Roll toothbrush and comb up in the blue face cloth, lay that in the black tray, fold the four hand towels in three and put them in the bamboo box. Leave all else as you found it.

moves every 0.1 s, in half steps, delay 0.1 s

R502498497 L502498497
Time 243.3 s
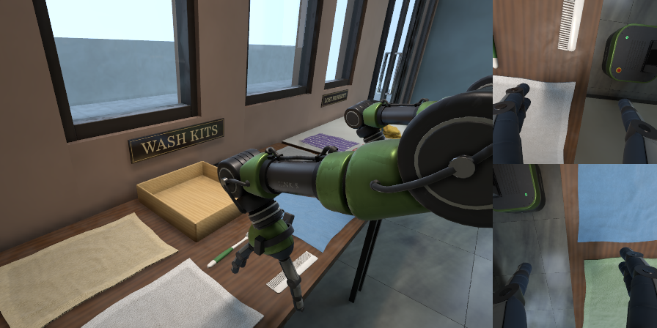C524 R606600451500600500422500563126t500425646i512574647m488574647e632517390 L516607352500600500578500437126t500575645i512426647m488426647e552514301

R502496497502496501500 L501498491500504500500
R504496493502490501500 L503498483501510503500
R507494488503482502500 L503500472502518504500
R510494483503474502500 L504500465503526507500
R514492480505466503500 L504500458502534508500
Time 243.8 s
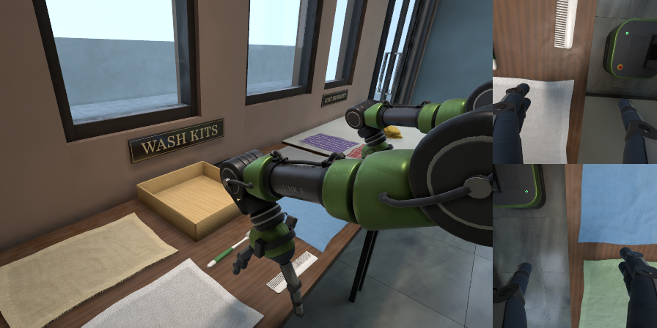C524 R606600450499600501418499557126t500425646i512574647m488574647e633519388 L516607349499600501573501432126t500575645i512426647m488426647e554517299

R515492479507460504500 L504502454502540508500
R516492477510456503500 L505502452502544508500
R518492478510454503500 L505502449503544511500
R518492478508454502500 L506502448503544511500
R518490478507456504500 L506502448503544511500
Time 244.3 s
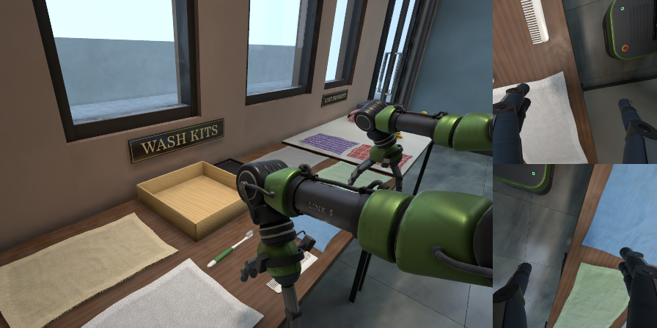C524 R610599446495600506404494529126t500425646i512574647m488574647e639527376 L516607339493600504548507413126t500575645i512426647m488426647e563526288

R516490477507456504500 L506500448503544511500
R517490475507456504500 L506498448503544511500
R516486473508456502500 L507494449501544510500
R519480467506456501500 L509486450500544507500
R518472462504456498500 L513474452497544505500
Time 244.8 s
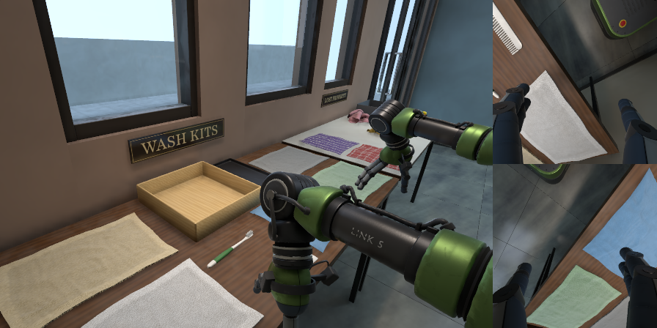C524 R613596441490599508401490491126t500425646i512574647m488574647e647533361 L518607327487599510512512401126t500575645i512426647m488426647e576534272

R519466456500454496500 L517464452495544504500
R518460450500454493500 L520456454493544503500
R520456447498456492500 L523452453493544500500
R519454444498456492500 L523448453493546500500
R521454445498456492500 L523448453492546502500
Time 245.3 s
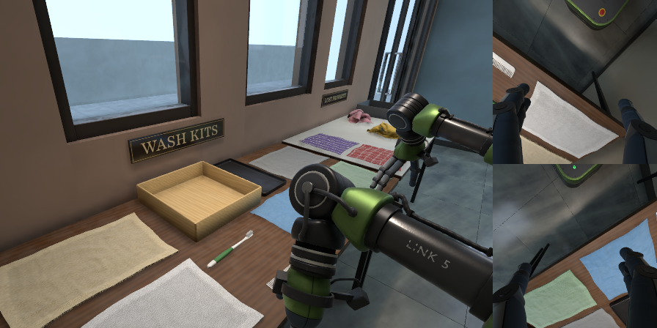C524 R618587430492600504409495458126t500425646i512574647m488574647e654536349 L522597317489599510478508403126t500575645i512426647m488426647e585536261

R521456445498456492500 L522448455492544502500
R520456447498456492500 L521448457492544502500
R518458450498458492500 L520450458493542500500
R516462454497460493500 L520456463493540500500
R513468459497466493500 L518462466495534501500
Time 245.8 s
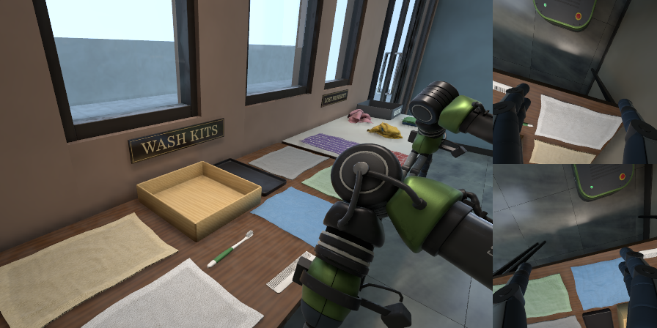C524 R621579420497600502425499433126t500425646i512574647m488574647e660537340 L526587309491599508450503413126t500575645i512426647m488426647e592536252

R513472463498474496500 L515468471496526502500
R510480476499484497500 L511476478497516501500
R506490485
R503496495500496500500
hold
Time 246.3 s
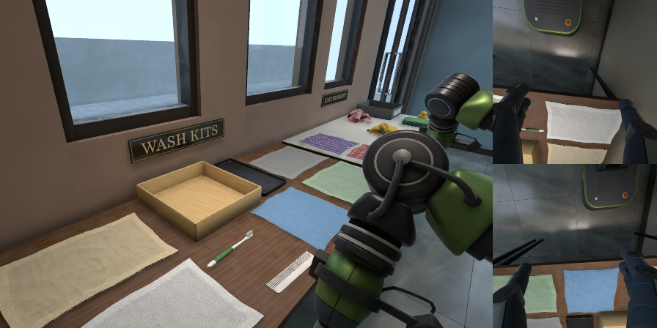C524 R623574414500600500437500423126t500425646i512574647m488574647e665536334 L528582304492599507437500422126t500575645i512426647m488426647e596536246

hold
hold
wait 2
R502498497 L504498498
R502498497
hold
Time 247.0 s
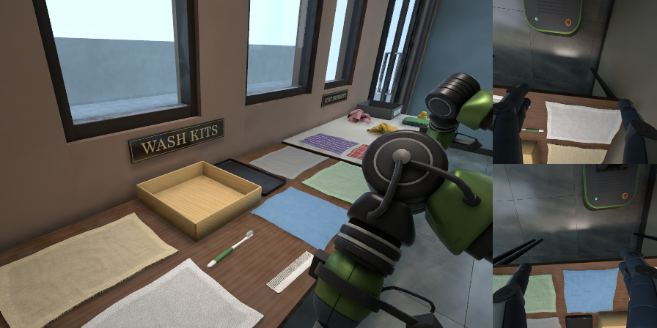C524 R624574414500600500437500422126t500425646i512574647m488574647e665536334 L528582304492599507437500422126t500575645i512426647m488426647e596536246

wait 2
B505496500
B513490500
B522484500
B530478499
B538472499
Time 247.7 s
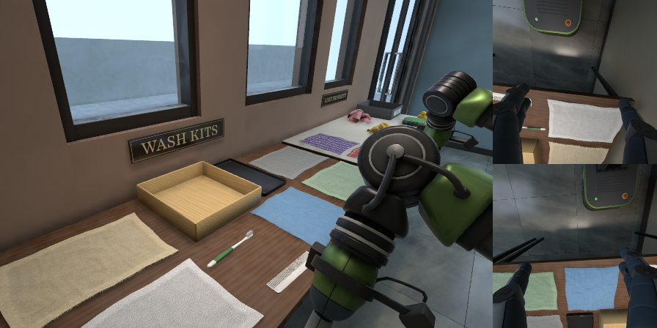C524 R623573418499600501437500422126t500425646i512574647m488574647e663536339 L527581309492599507437501422126t500575645i512426647m488426647e595536252

B544468499
B549464499
L500500500 B552462499
B554460500
B554460499
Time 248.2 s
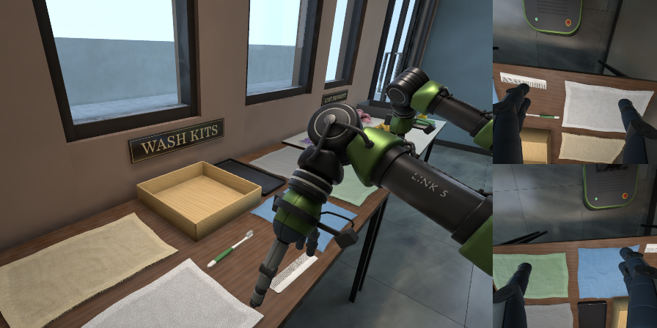C524 R615574449500600500437500422126t500425646i512574647m488574647e656536368 L520582340492599507437500422126t500575645i512426647m488426647e587536281

B553461499
B551463499
B548465499
B543468499
B536473500
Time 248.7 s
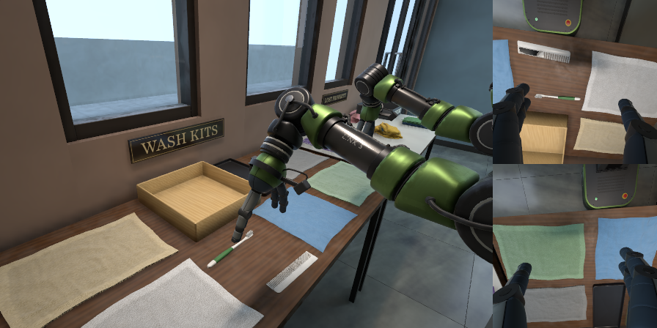C524 R607574483500600500437500423126t500425646i512574647m488574647e647536402 L511582374492599506437500422126t500575645i512426647m488426647e578536315

B529479500
B521485499
B512491499
hold
hold
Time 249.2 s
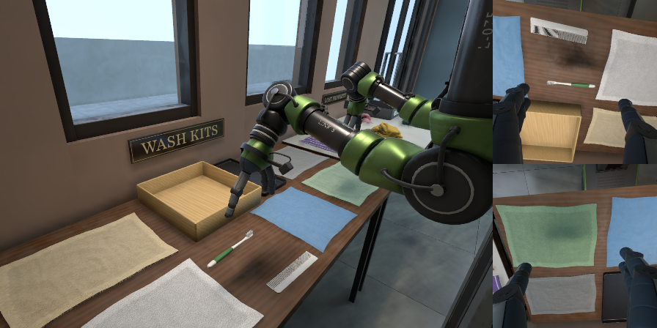C524 R603574500500600500436500423126t500425646i512574647m488574647e644536419 L507582392492599506437500423126t500575645i512426647m488426647e574536332

hold
hold
hold
hold
hold
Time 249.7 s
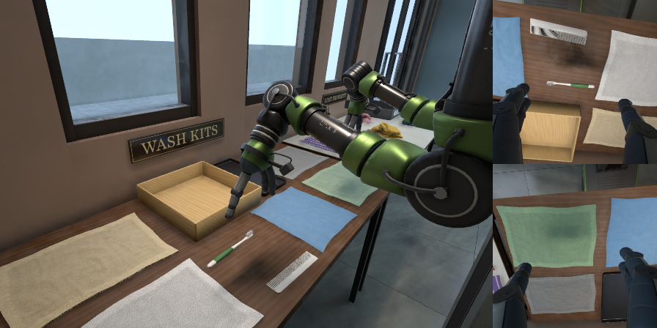C524 R603574499500600500436500423126t500425646i512574647m488574647e643536419 L507582390492599507437500423126t500575645i512426647m488426647e574536332

hold
hold
hold
hold
hold
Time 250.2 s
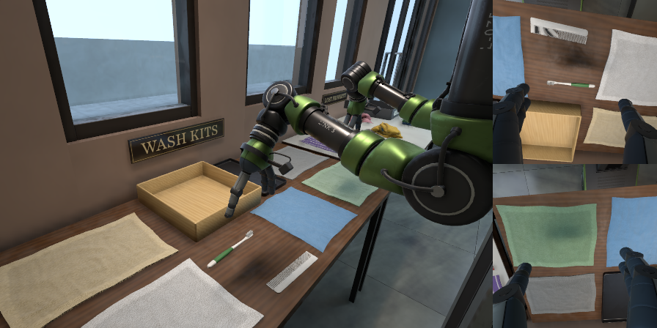C524 R603574500499600500436500423126t500425646i512574647m488574647e643536419 L507582391492599507437500423126t500575645i512426647m488426647e574536332

hold
R501506498 L501506498
R501518498e500518500 L501518498e500518500
R502536497e500536500 L502536497e500536500
R502552497e500550500 L502552497e500550500
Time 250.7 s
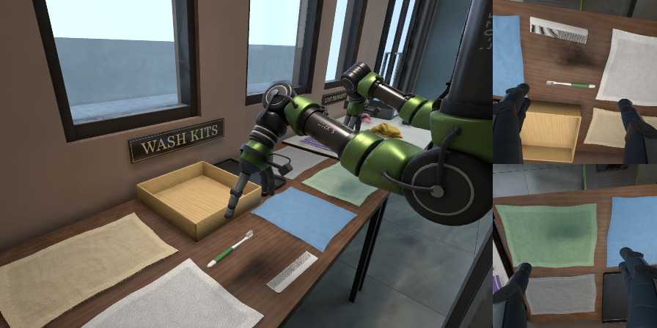C524 R603575500500600500436500423126t500425646i512574647m488574647e643537419 L507583391492599507437500423126t500575645i512426647m488426647e574536332

R501560498e501552498 L501560498e500552500
R501558498e501552498 L501558498e500552500
R503552499e500552500 L503552499e500552500
R503550499e500552500 L503550499e500552500
R503544499e499552502 L503544499e500552500
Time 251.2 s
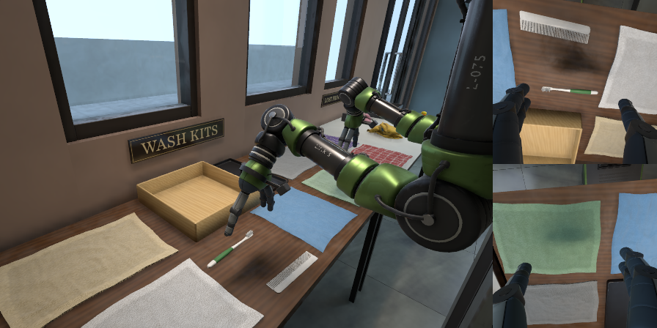C524 R603588500500600500437500423126t500425646i512574647m488574647e644548419 L507595391492599507437500423126t500575645i512426647m488426647e574548332

R501532498e498548503 L501532498e499548502
R501516498 L501516498
hold
hold
hold
